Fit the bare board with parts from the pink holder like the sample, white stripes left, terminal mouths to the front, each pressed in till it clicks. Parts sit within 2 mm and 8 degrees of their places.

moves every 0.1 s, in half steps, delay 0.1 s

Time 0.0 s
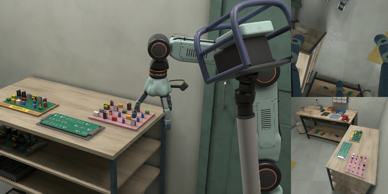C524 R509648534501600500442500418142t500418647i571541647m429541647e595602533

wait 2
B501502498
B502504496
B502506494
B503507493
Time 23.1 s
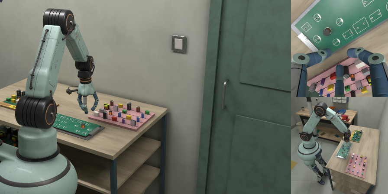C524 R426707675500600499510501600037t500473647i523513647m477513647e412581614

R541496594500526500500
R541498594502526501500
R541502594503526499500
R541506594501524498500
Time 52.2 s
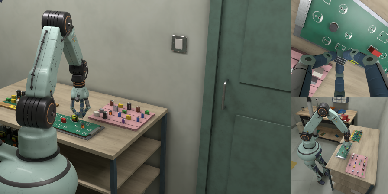C524 R416715674500600499412500548015t500485646i514508646m487508646e409584619

R500518500
R500514500
R500510500
R500506500
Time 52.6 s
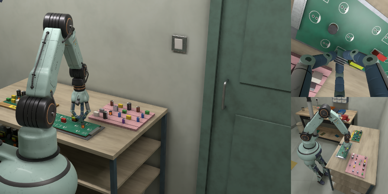C524 R416719674500600499412501548015t500485646i514508646m487508646e409587621

R500506500
R500506500
R500506500
hold
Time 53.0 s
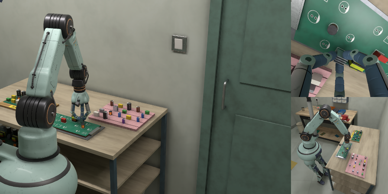C524 R416721674500600499412500548015t500485646i514508646m487508646e409588622

hold
hold
Rt500503499i494498498m505498498
Rt500501500i499500500m501500500
Rt500498500i502501500m498501500
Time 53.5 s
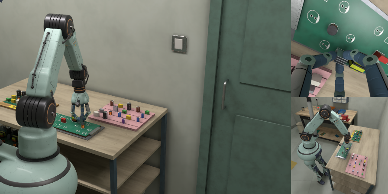C524 R416721674500600499412500548016t500485646i514508646m486508646e409588622

Rt500496500i503502500m497502500
hold
hold
Rt500499500m498501500
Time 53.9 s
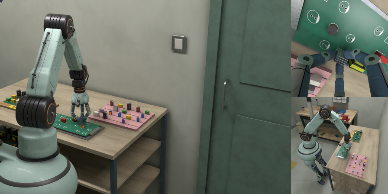C524 R416721674500600499412500548023t500481646i517510646m483510646e409588622

Rt500499500
R500498500t500498500i501500500
R500494500
R498488499
R498482499
R497480501
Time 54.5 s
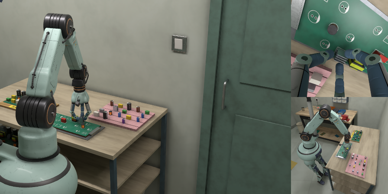C524 R416719674500600499412500548026t500479646i518510647m482511646e409587621

R496482502503500499500
R499490502
R500496500
hold
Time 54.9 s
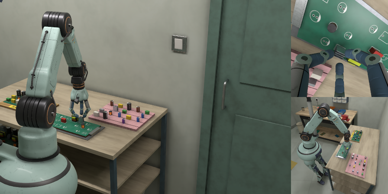C524 R415716674500600500412500548026t500479646i518510647m482511646e409585619

hold
Rt500504500i496498500m504498500
hold
Rt500504500i496498500m504497500
Rt500504500i495498500m504497500
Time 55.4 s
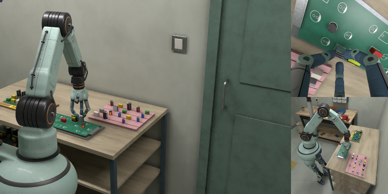C524 R415716674500600500412500548019t500482646i515508647m485509647e408585619

Rt500504500i496498500m504497500
Rt500504500i495498500m504498500
Rt500504500i495497500m505498500
Rt500504500i495497500m505498500
